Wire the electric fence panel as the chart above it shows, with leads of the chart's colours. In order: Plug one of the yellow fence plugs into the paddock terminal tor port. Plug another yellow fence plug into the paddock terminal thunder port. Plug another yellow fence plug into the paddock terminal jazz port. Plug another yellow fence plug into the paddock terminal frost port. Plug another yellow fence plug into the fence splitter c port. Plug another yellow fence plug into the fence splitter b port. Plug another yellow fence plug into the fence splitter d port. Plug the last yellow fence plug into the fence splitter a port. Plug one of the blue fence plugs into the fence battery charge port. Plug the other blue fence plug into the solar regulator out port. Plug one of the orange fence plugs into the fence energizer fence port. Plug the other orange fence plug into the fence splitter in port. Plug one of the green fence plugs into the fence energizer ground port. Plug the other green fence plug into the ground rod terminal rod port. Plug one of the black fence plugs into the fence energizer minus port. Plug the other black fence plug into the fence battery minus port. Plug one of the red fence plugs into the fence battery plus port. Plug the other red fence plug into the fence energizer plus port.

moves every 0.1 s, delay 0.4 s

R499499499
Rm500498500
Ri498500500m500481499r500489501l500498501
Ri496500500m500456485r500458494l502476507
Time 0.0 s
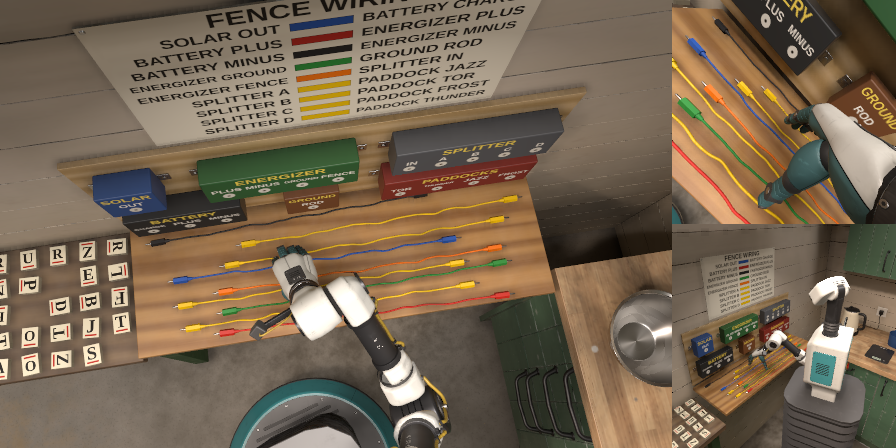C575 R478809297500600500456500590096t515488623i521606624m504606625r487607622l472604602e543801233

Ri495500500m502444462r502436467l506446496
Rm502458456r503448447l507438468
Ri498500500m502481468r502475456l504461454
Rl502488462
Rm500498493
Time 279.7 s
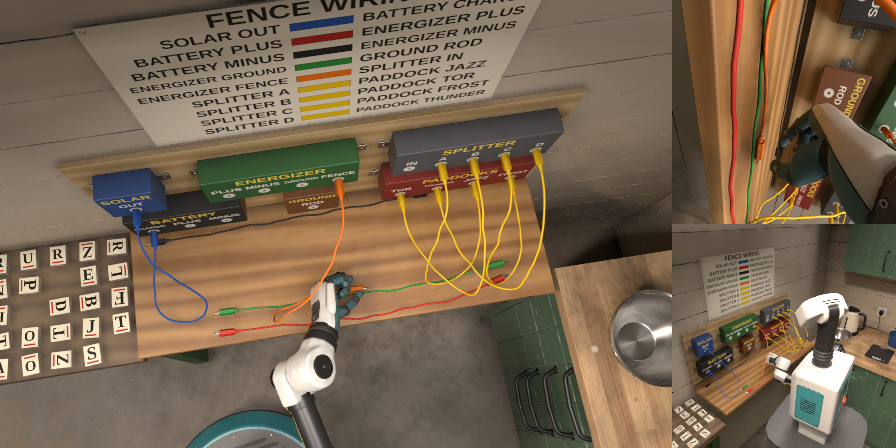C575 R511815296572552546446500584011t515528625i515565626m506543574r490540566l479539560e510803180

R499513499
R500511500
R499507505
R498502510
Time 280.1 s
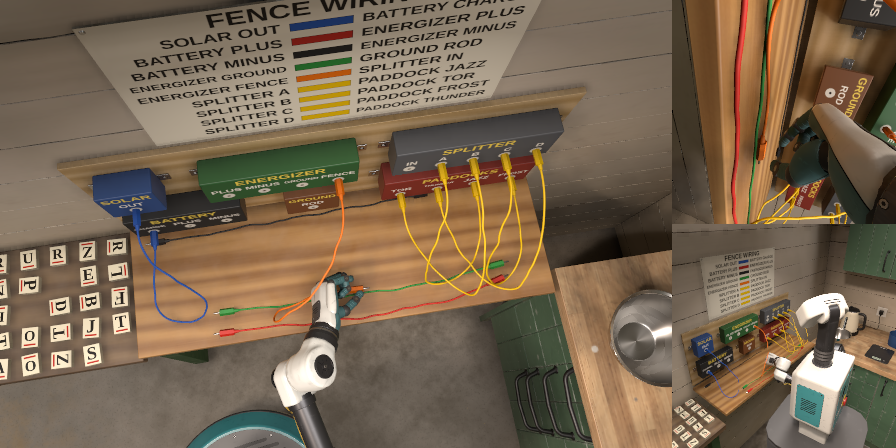C575 R511817296572553546446500584011t515528625i515565626m506543574r490540566l479539560e509803180

R497499513
R498499512
R498499506
R499501499
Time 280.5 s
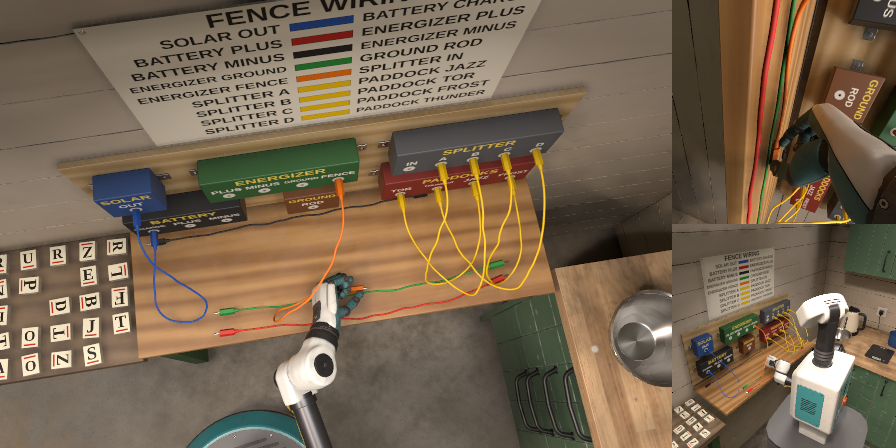C575 R511820298572552546446500584011t515528625i515565626m506543574r490540566l479539560e508804181

R499504497
R499507498
hold
R499503499500500500500
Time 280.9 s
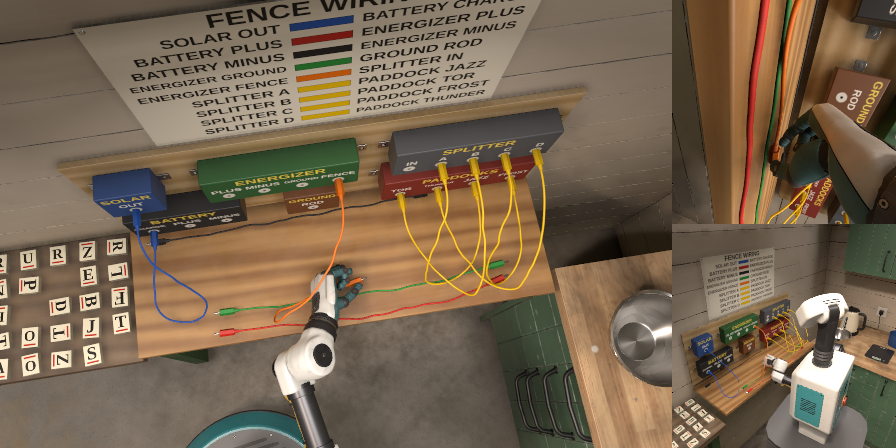C575 R510821301572553546446500584011t515528625i515565626m506543574r490540566l479539560e507804183

Rt501500500
Rt502507500i501494500
hold
R500502500i501493500
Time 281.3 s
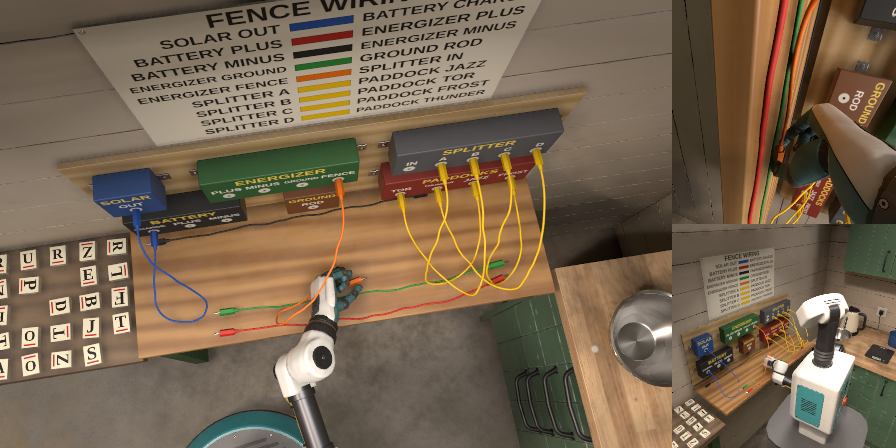C575 R510822301572552547446499584011t514528625i515565626m506543574r490540566l479539560e506804182

Rt501507499i501491499
Rt501506499i501491499
Rt501506500i501490499
Rt501504498i501491497
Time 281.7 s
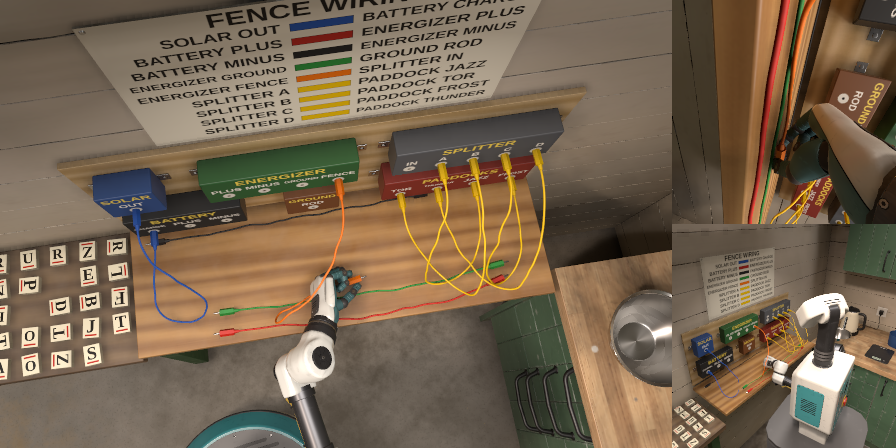C575 R510822301571552547446499584005t514533625i515563626m506543574r490540566l479539560e506804182

Rt502512496i503484494m500500497r500500498l500500498
Rt503519492i504477490r500500497l501500497
Rt502520492i504477490m500500497
Ri504477491m500500497r500500497l501501497
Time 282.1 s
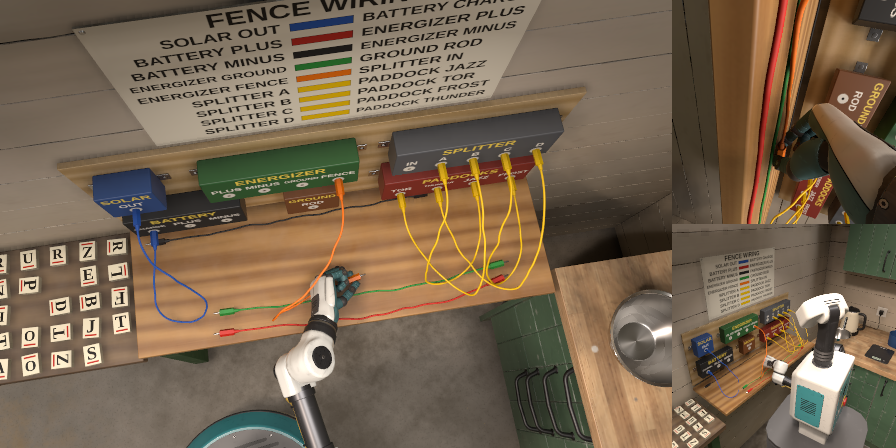C575 R510822301571552547445499584001t514536625i515560627m506544574r490540566l479539560e506804183

Rm500500497r500500497
Rm500500497l500500498
Rm500500497r500500497l500500498
hold
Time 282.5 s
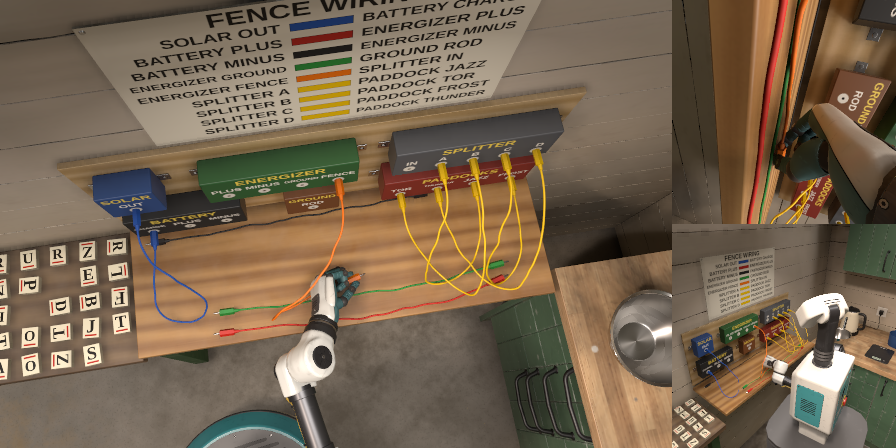C575 R510822301571552547445499584000t515537624i516560626m506544570r490540562l479540556e507804183

Rt503518493m500500497r500501497l500501498
hold
Rt504518493m500500497r500501498l500501498
hold
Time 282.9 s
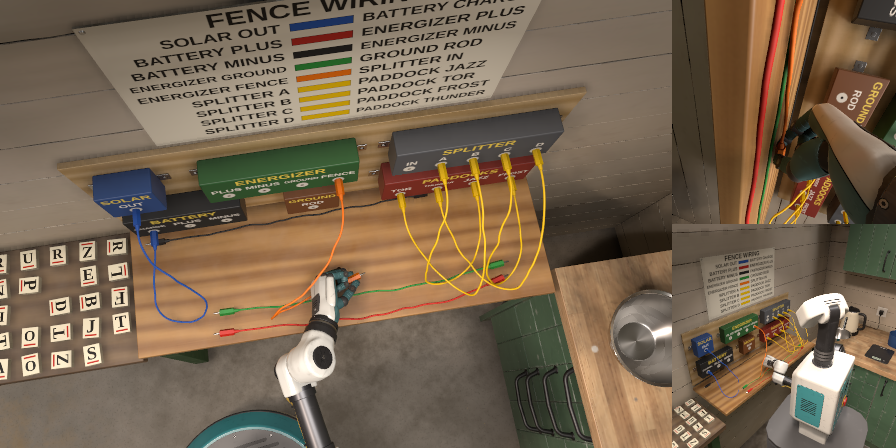C575 R510822301572551547446498584000t514538624i517560627m507544567r490540559l479540554e507804183

R499502498
R499500498m500501499r499501499l500501499
R499497498
R501494499
R508486501t504516494i501480492r500501499
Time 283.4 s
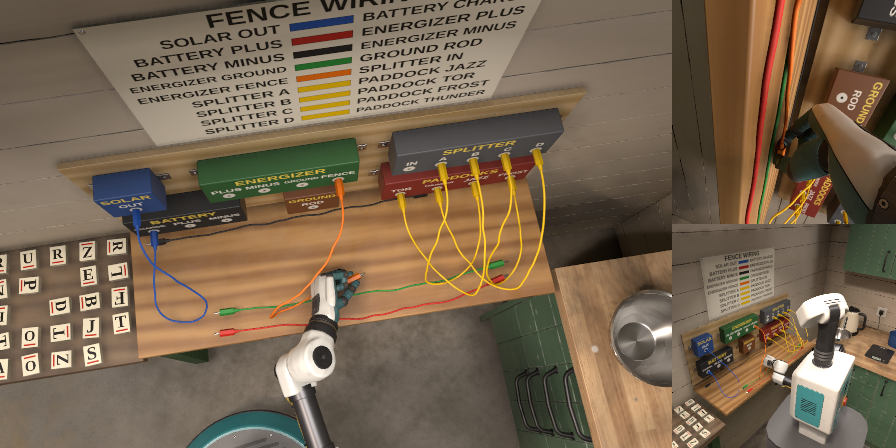C575 R510822301572551547446499584000t515538624i518560627m507544564r490541557l478541551e507804183

R516478503t503510497i499486495m500500499
R524474507497499500500t503509498i499488496
R528471512494498501500
R530467517492496501500t502511497i501490497
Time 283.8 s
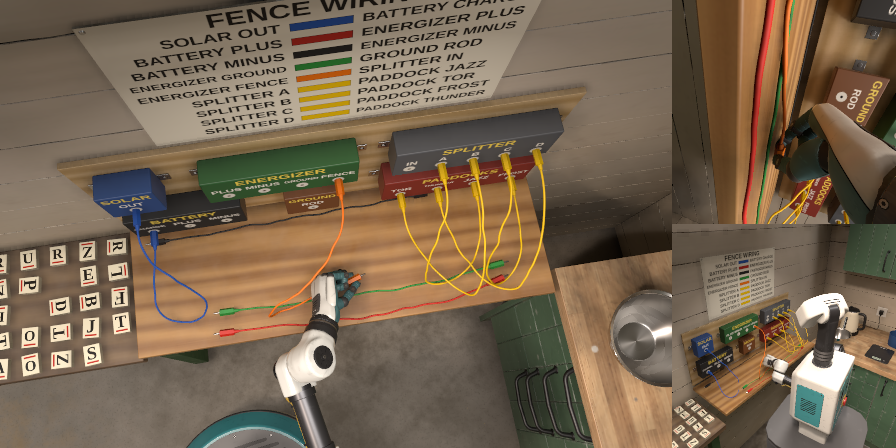C575 R512819301571552546446499584000t515537624i519559626m507545563r490542556l478542551e509803183

R530464520491495501500
R527460521491492501500t501512495i502489496
R523456521491490500500t501512496i502489496
R517452520492487499500t501514495i502486495
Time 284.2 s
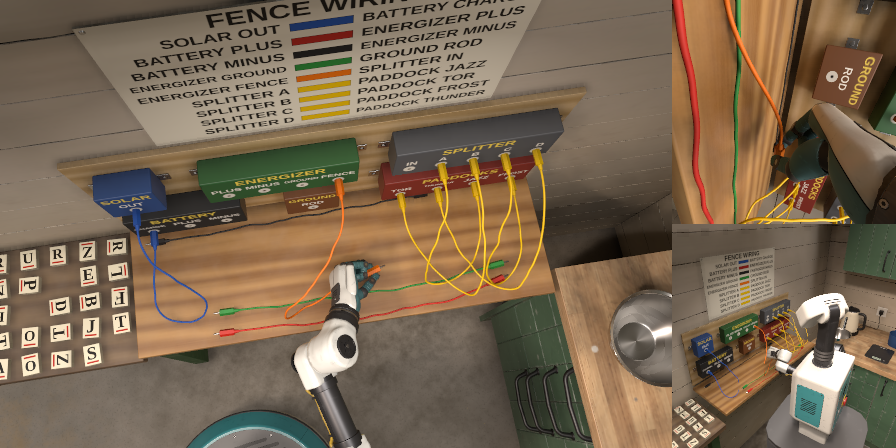C575 R523808306570556545443505582001t517535625i516558626m507545562r490543556l478542551e526794192

R512449520494485498500t501516495i502485495
R508446519495483498500t501518494i503483494
R506446518496483498500t501520493i503481493
R505449516497482497500t501521492i503478491
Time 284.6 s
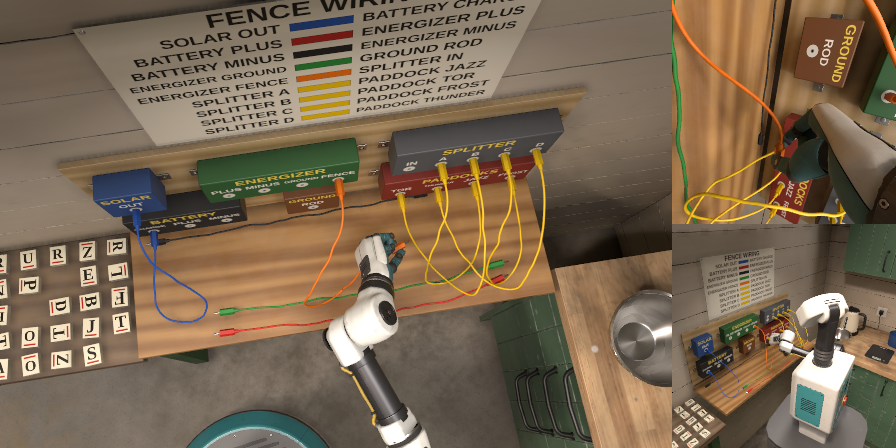C575 R533791315564561547432515572001t517536624i516558626m507545562r490543556l478542551e544774204

R504453515498482497500
R503463512498481498500
R503471509500481498500
R503483504502481498500t502519493i502480492
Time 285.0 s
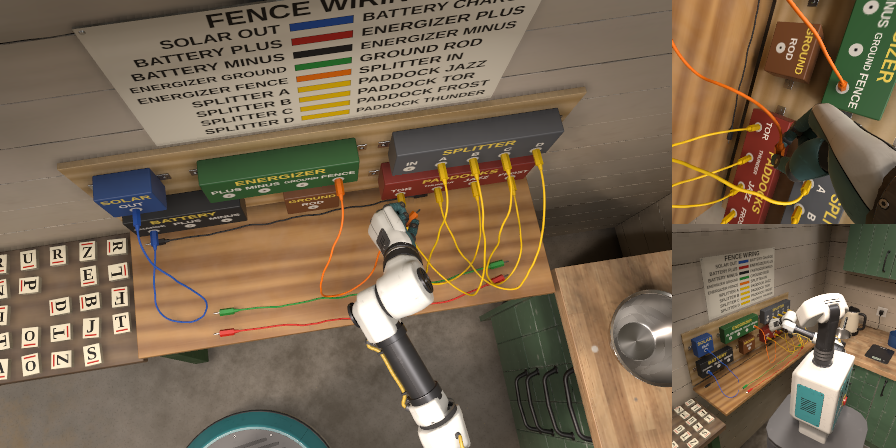C575 R537769324553562558418522552000t516536624i516559626m507545562r490543556l478542551e551757213

R503492500503481499500t502517494i502482493
R503500497503480500500t501515495i501484494
R502502496503480500500t502517494i502482493
R502504496504480500500t502519493i502480492
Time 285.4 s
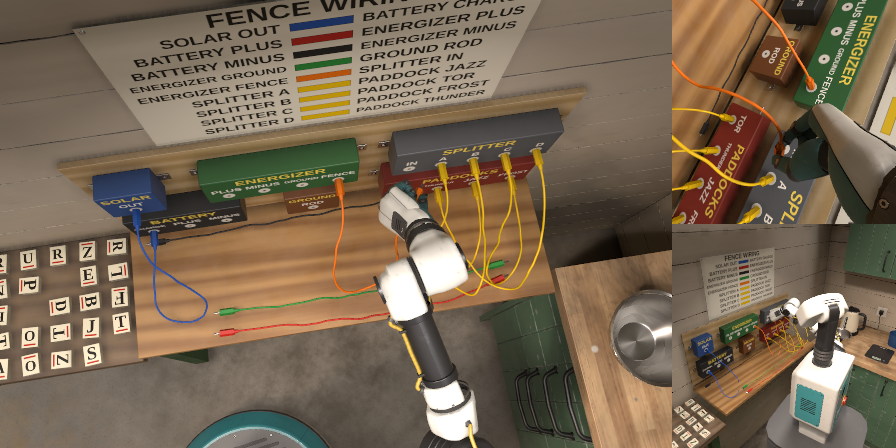C575 R538757329538561570407525528000t516536624i517559626m507545562r490543556l478542551e551750217

R501505497504480499500t502513495i502486495
R502506498504481499500t501510497i501490497
R501506500503482500500
R500506508502486500500
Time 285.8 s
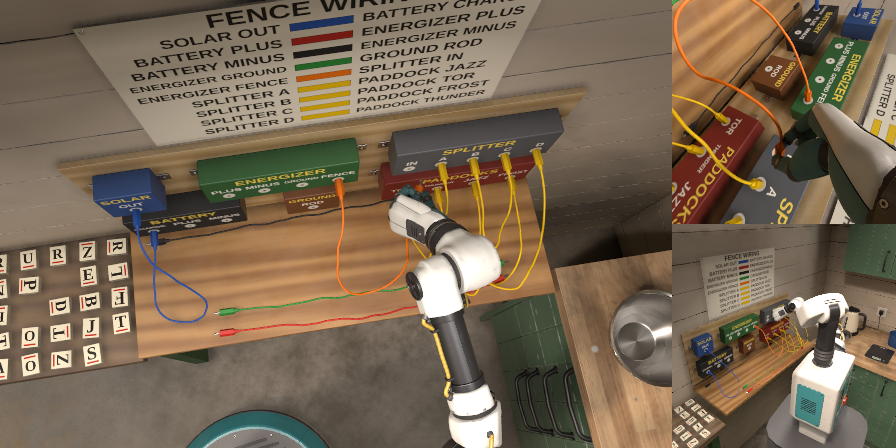C575 R538758328516557581403525502000t516536624i516558626m507545562r490543556l478542551e556742214

R497506515502491500500
R495504512501496499500t501512496i502488496
R496501504500499499500t501511497i502489497
hold
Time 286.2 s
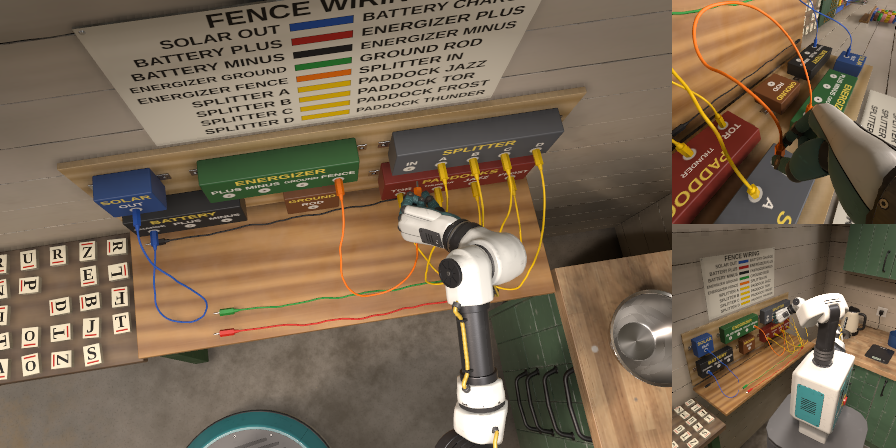C575 R539761329496553585405525479001t516536625i516559626m507545562r490543556l478542551e551746219

hold
R500497498
hold
hold
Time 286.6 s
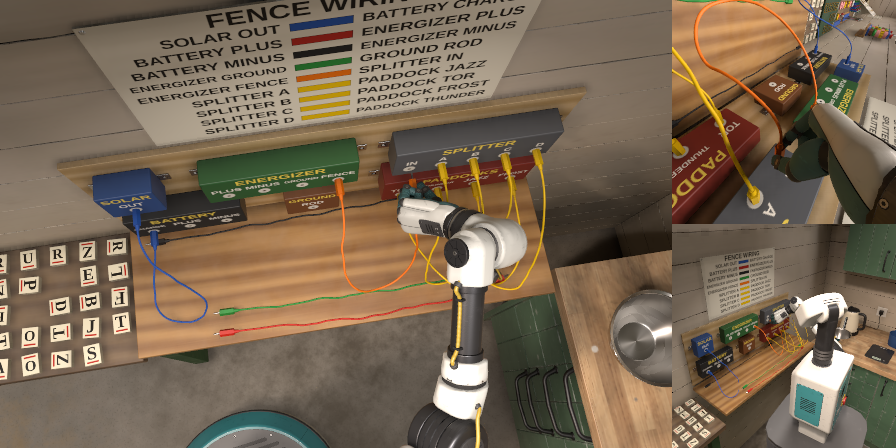C575 R537763333493552585406526476001t516536625i516559627m507545562r490543556l478542551e546749225

hold
hold
hold
hold
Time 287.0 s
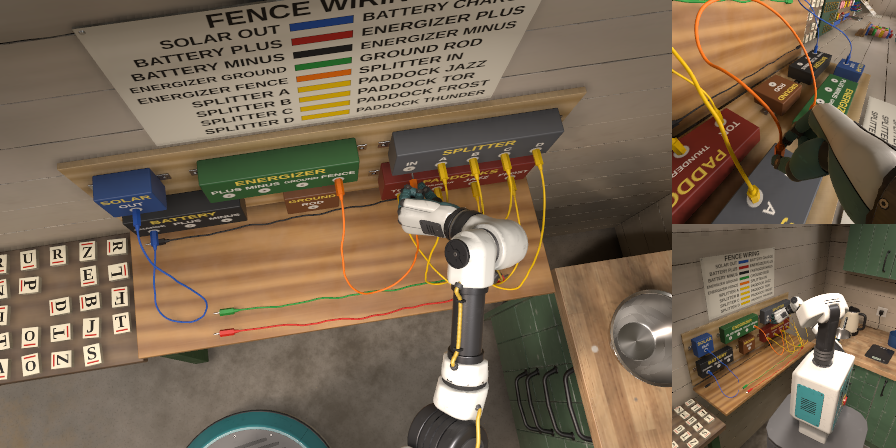C575 R538763333493552585406526476001t516536625i516559627m507545562r490543556l478542551e546749225

Rt500510496
hold
R498498499498499500500
R497498500497498499500
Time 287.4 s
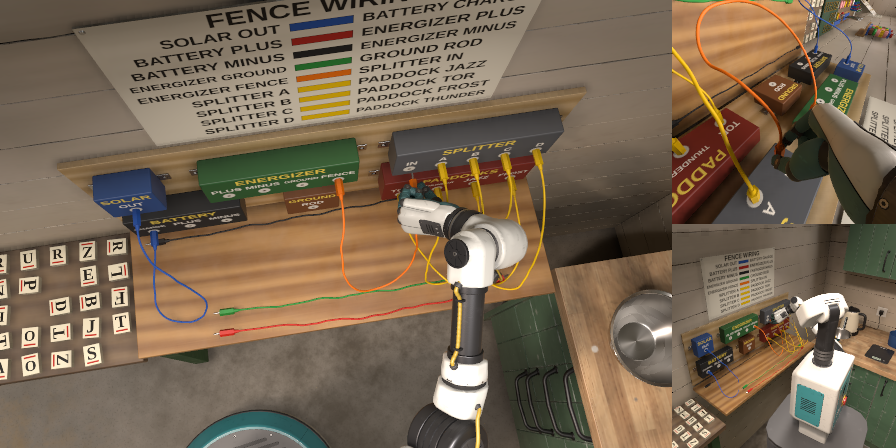C575 R538763333493552585406526476001t516536625i516559627m507545562r490543556l478542551e546749225

R495498502
R496498503
R498498503499500500500
R499498503
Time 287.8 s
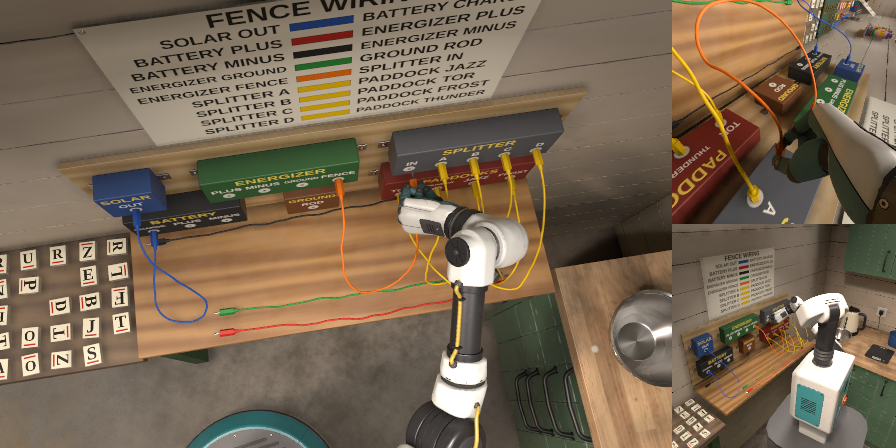C575 R537763333492554584407526474001t515536624i516559627m507545562r490543556l478542551e544750227

R498498503
R498498502
R499498502
R498498502t501512496i502487495
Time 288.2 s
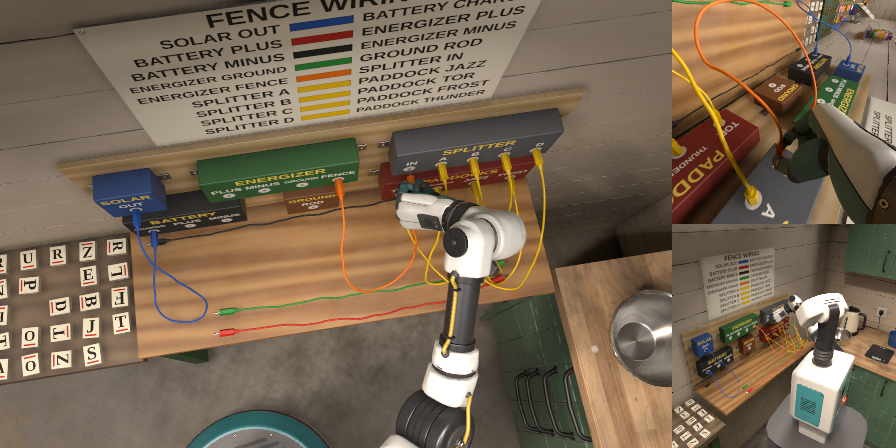C575 R537763335491555583407525473001t515536624i516559627m507545562r490543556l478542551e540750231

R498498502t501514496i502485494
Rt501516495i502483493
Rt501518494i503481493
Rt501520492i503480492
